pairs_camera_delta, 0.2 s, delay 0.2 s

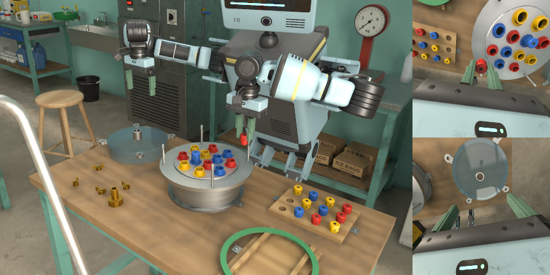R -244 -182 1349, -1 90 43, -79 -28 55, 110. L 113 -8 1066, -1 90 44, -79 -28 54, 25. Base. Camera 1522, 1 -90 -43

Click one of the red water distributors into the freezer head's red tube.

R: position x=+0 y=+0 z=+0 rotation rx=+0.0 ry=+0.0 rz=-0.1 | L: position x=-101 y=-13 z=+25 rotation rx=-0.1 ry=-0.1 rz=+0.3 grip=-10 | base forward=+0 left=+0 turn_left=+0.0
